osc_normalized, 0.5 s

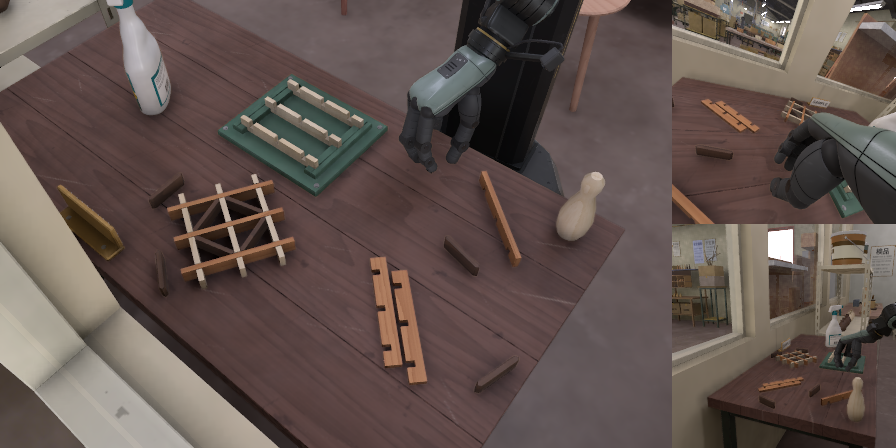R 528 89 88, 23 14 -96, 76 -65 8, 22, tips 19 36 148, 31 76 150, 8 77 149, -13 48 80. Base. Camera 1151 296 777, -50 -33 -80, -52 85 -2

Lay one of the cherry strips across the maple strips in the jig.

[-0.101, 0.551, -0.128, 0.204, -0.182, -0.219, 0.63, 0.000, 0.000, 0.000, 0.000, 0.000, 0.000, 0.000, 0.000, 0.000, 0.000, 0.000, 0.000, 0.000, 0.000, 0.000]
